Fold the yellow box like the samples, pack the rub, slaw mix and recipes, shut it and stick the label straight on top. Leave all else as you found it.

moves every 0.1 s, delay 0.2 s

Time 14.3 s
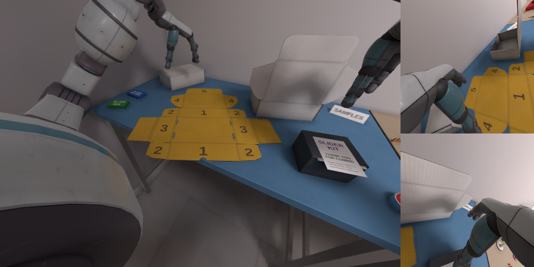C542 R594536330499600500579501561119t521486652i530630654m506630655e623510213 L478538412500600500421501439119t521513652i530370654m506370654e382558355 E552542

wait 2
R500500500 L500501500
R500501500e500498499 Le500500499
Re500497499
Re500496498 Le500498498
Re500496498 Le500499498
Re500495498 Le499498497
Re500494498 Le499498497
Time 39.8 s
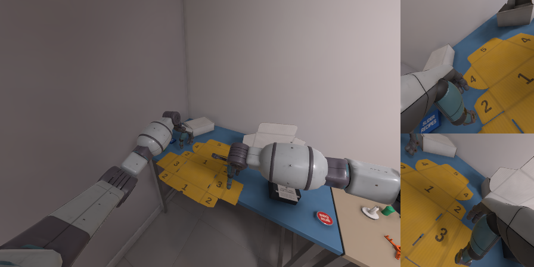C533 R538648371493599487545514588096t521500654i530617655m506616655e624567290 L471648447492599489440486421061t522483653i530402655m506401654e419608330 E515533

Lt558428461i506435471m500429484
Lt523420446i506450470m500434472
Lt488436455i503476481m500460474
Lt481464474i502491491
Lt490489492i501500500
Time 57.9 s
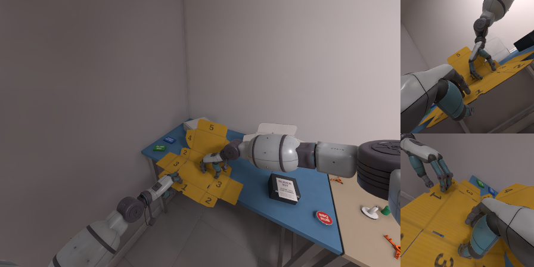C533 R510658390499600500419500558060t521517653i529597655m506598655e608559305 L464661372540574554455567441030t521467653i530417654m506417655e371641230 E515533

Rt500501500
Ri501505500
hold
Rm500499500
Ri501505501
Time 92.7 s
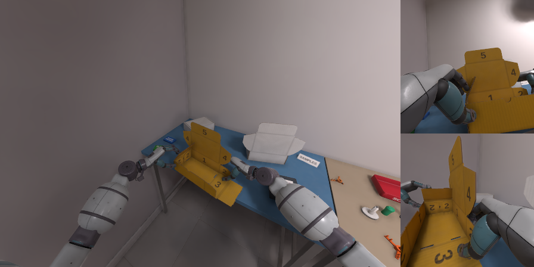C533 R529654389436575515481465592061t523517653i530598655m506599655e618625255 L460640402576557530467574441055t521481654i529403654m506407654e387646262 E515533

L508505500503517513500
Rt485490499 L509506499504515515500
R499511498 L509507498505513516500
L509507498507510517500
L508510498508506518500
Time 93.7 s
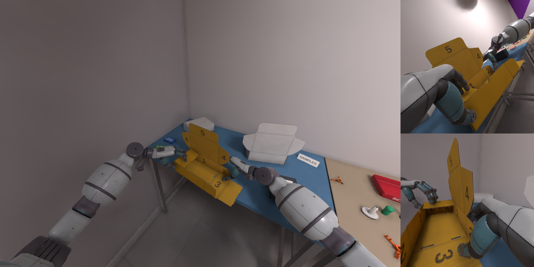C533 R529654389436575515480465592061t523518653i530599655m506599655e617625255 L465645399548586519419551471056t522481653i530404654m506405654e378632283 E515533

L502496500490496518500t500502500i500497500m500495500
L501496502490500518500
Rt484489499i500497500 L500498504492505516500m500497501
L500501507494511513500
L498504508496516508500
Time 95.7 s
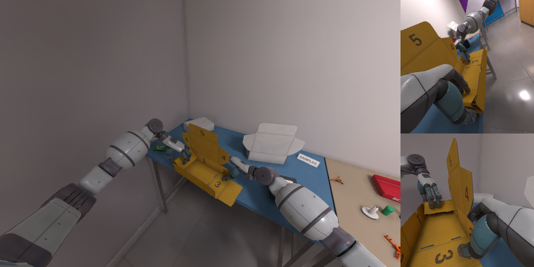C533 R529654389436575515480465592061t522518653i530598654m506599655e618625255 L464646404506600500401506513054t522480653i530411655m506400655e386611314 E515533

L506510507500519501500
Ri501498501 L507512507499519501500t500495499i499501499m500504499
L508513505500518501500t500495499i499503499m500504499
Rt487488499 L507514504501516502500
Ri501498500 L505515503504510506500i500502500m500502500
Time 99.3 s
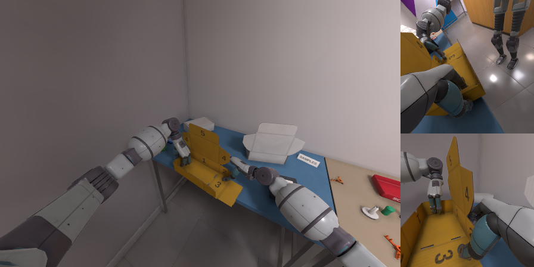C533 R529654389436575515480465592062t523517652i530599655m506599655e618625255 L466656410486598511420483557005t523454651i530431653m506428652e402605328 E515533

hold
Rt488491499 Lt501483494i499511496m500502499
Lt500497499i499502499m500501500
Lt500501500i500499500m500499500
Lm500499500
Ri500498499 Li500499500m500498500
Lt500499499i500499499
Lt500502499i500496499m500496500
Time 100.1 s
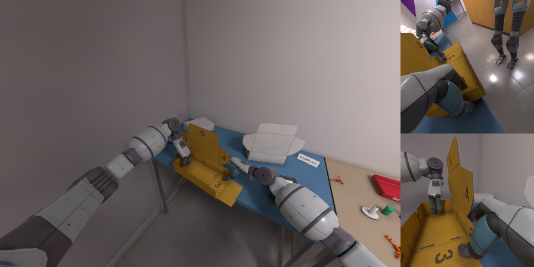C533 R529654389436575515480465592061t523518653i530599655m506599655e618625255 L466656410486598511420483558009t523458652i531429654m506427652e402605328 E515533

Lt499507500i500490500m500492501
Lt498509501i499488501m500492502
Ri500498500 Lt499506501i499490501m500493502
Li499497501m500495502
Li500502500
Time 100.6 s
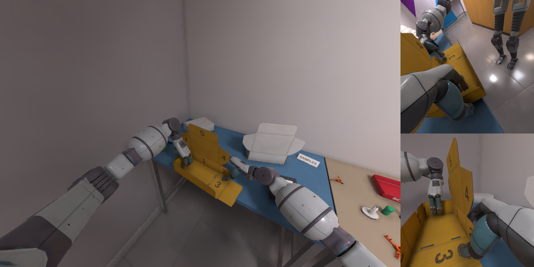C533 R529654389436575515480465592061t523518653i530599654m506599655e617625255 L466655410486598511420482558027t522465652i530417654m506418654e402605328 E515533

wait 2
Ri500498501 Li500502500
Rt487491500
Li500503500m500501499
Ri501498500 L499502502m500502500
Lm500502500
Lm500501500
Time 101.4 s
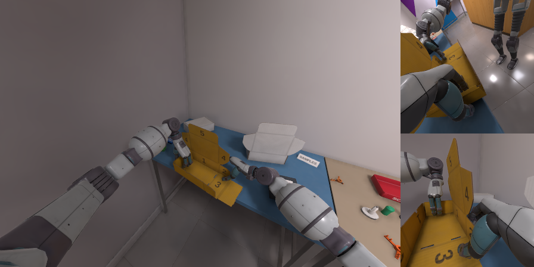C533 R529654389436575515480465591061t522518653i529599655m506599655e617625255 L466655410486598511420482558031t522467653i530417655m506414655e402605328 E515533

Rt487490498
Ri500498499
L500495501
L500479501
L500465502
L500458502e495483507
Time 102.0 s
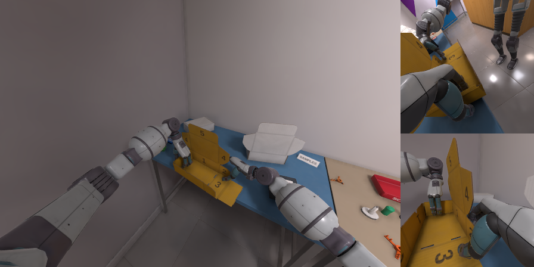C533 R529654389436575515480465592061t522518653i530599655m506599655e617625255 L466656410486598511420483558030t522467653i530418655m506416655e402605328 E515533

L498464503497499497500i500502499e497485507
L494476507493499491500i500501499
L490492509489499486500i500499500m500501500
L489500511488499484500m500502500
L490504510489499486500
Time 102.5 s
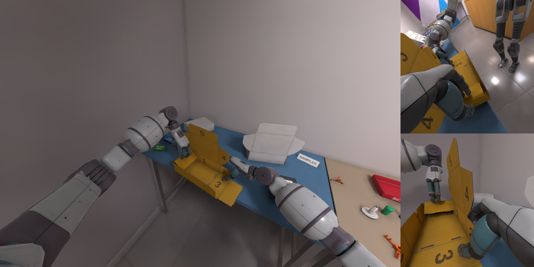C533 R529655389436575515480465592061t522518653i530599654m506599655e617625255 L465638411491599507419488557029t522467653i530420654m506416655e401599331 E515533

L493509507493499490500
Rt488491500 L497512504496499495500
L500511502
L500510502
L500512502m500498501
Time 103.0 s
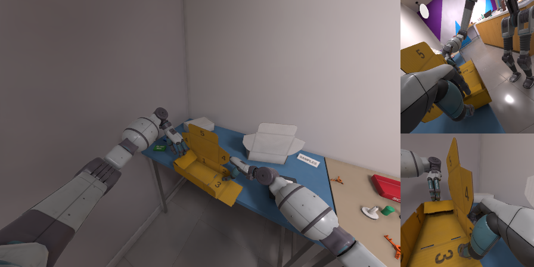C533 R529654389436575514480465592061t522518653i530599654m506599655e618625255 L462639413511599493418513556028t522467653i530418654m506418655e405598332 E515533

Rt488490499i501497501 L499514502500500501500
Rt488489499 L499516502
L499516502m499497503
Lm499497504
Rt488488499 L499515503
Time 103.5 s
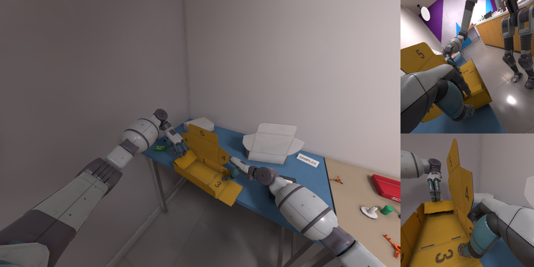C533 R529655390436575515480465591060t522519653i530599655m506599655e617625256 L462640414514599493419516556028t522467653i530418654m506419652e405599333 E515533

Lm499496505
Ri501496499 Lm499496506
Rt488487499 Lm499495506
Lm500495506
Lt500502500i500497500m500491506
Rt489486499i501495500 L500510503t500506500i500493500m500487506
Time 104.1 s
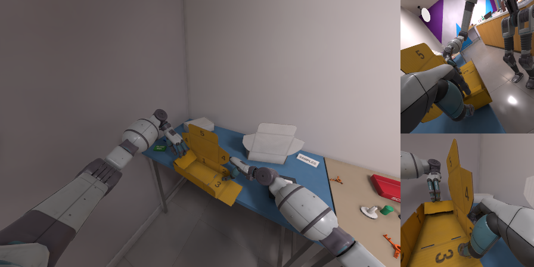C533 R529655390436575515480465591060t522519653i530599655m506599655e617625256 L462640414515599493419516557028t522467653i530418654m506419652e405599333 E515533

L500502502499499504500t500509500i500491500m499481506
L503500498500497505500t500509500i500491500m499477505
Rt488486498i500496499 L507496493502494505500m500490499
L509499488502493505500m501503496
L509505487502493505500m501508496
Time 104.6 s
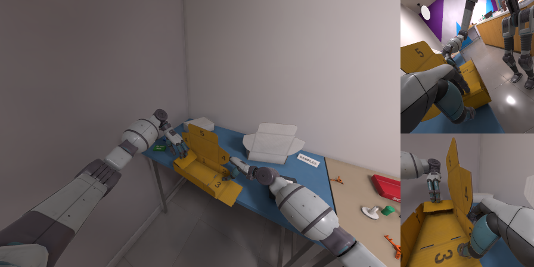C533 R529654389436575514480465592061t524518653i531598655m506599655e618624254 L462640412512599493418514555050t521475653i530409654m505401659e404600331 E515533

Ri500498500 L507510491m500506498
Rt488489499 L506514495500498501500
Rt488490499i500498500 L505517497500499500500
Ri500499500 L504516498
Rt488491499 L502512498
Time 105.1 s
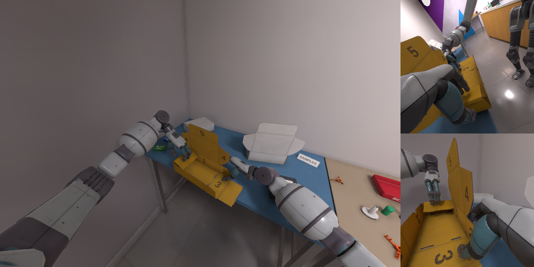C533 R529654389436575515480465591062t523516652i530597654m506599655e617625255 L466642408506600497413507548052t521478653i530406654m506405654e399604326 E515533

hold
Rt488492500i500499501
Ri501499501
hold
Ri501500500 L501505502498502499500t500498500i500502500
L503510502496505495500t500495500i500506500
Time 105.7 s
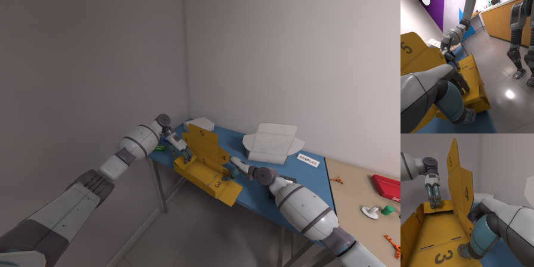C533 R529654389436575515480465591061t522517653i530598655m506599655e617625255 L467646407506600497412507547052t521478653i530406654m506405654e399606325 E515533

L504515502495508493500t500492500i500509500
L503517502497508496500t500490500i500504500
Rt487491499 L503516502501507502500t500498500m500501500
L503517501505504508500t500496500i500501500m500502500
Ri500500499 L504517500508501512500t500497499
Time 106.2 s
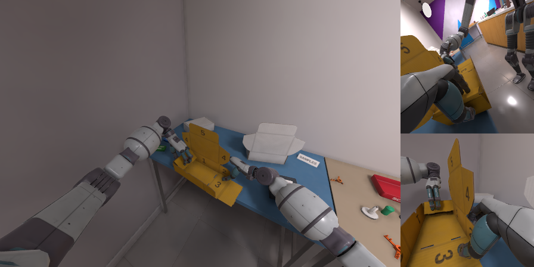C533 R529654389436575515480465592061t523518653i530598655m506599655e618625255 L468649407513599492418515554044t521474653i530413654m506405654e404606328 E515533

L503516500509500513500e491500497
L501514501509500512500
L499513504509500512500t501493499i500505499m500503499
L500509505508500511500t501493499i500505499
Li500505499
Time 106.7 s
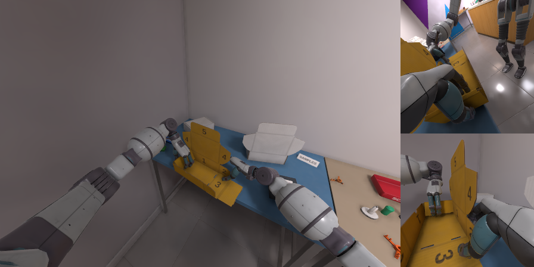C533 R529654389436575515480465592061t522518653i530599654m506599655e617625255 L468655408498600502418497558043t521473653i530412655m506407654e403606327 E515533

Lt500497500
Lt500496499i500506499m500502500
Ri501498501 Lt500495499
Rt487490499 Lt500494499i499507499m500502500
Lt500493499i499508499m500502500
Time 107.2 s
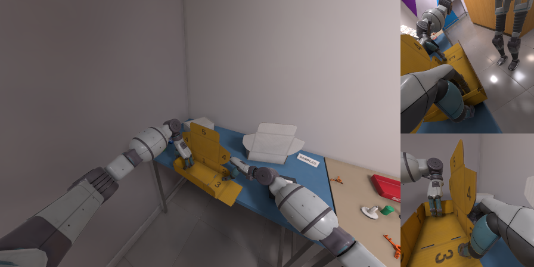C533 R529654389436575515480465592061t522518653i529599654m506599655e617625255 L468657409486599510419483557036t522469652i530414654m506411653e402605328 E515533

Rt487489498i501498500 L498504503t500492499
L497504504t500491499i500508499m500502500
L496503504t501489498i500510498m500503500
L496503504t501489498i500511498m500504500
Rt487490499 L496502504t500489497i500513497m500505499
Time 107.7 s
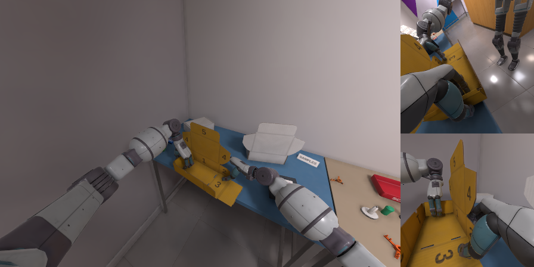C533 R529654389436575515480465592061t522518653i530599655m506599655e617625255 L468656409486599510419483557032t522467652i530415654m506413654e402605328 E515533

L495502505t500489497i499514497m500506498
L496501504t501488497i499514497m500506498
Li499515496
Rt487491500 Lt501487497i500516496m501506499
L497501503t501486496i500517495m501507498
